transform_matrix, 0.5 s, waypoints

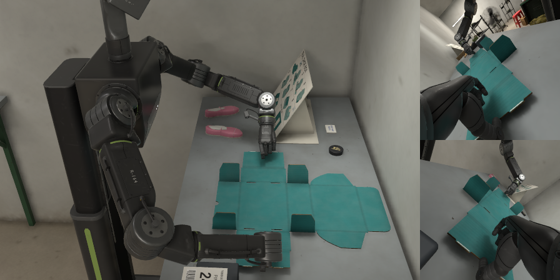R 450 -250 22, 0 12 -99, 1 99 12, 32, tips 13 8 92, 13 68 91, 5 37 62, -8 34 55, -18 33 50. L 452 258 22, 0 -12 -99, 0 99 -12, 31, tips 13 -8 92, 13 -68 91, 5 -37 62, -8 -34 55, -17 -33 50. Base. Camera 435 -1170 990, -10 84 -53, 99 10 -5
right matrix: -1.000 0.009 0.005 0.450 0.010 0.993 0.120 -0.250 -0.004 0.120 -0.993 0.022; gripper: 0.032; thumb: 0.013 0.008 0.092; index: 0.013 0.068 0.091; middle: 0.005 0.037 0.062; ring: -0.008 0.034 0.055; little: -0.018 0.033 0.050
left matrix: -1.000 0.004 0.001 0.452 0.004 0.993 -0.117 0.258 -0.001 -0.117 -0.993 0.022; gripper: 0.031; thumb: 0.013 -0.008 0.092; index: 0.013 -0.068 0.091; middle: 0.005 -0.037 0.062; ring: -0.008 -0.034 0.055; little: -0.017 -0.033 0.050
base: 0.000 0.000 0.000

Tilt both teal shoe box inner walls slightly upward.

right matrix: -1.000 0.005 -0.001 0.449 0.005 0.993 -0.119 -0.202 0.001 -0.119 -0.993 0.062; gripper: 0.015; thumb: 0.013 0.014 0.089; index: 0.013 0.067 0.091
left matrix: -1.000 0.002 0.000 0.452 0.002 0.992 0.125 0.211 0.000 0.125 -0.992 0.063; gripper: 0.015; thumb: 0.011 -0.014 0.089; middle: 0.005 -0.036 0.062; ring: -0.008 -0.034 0.056
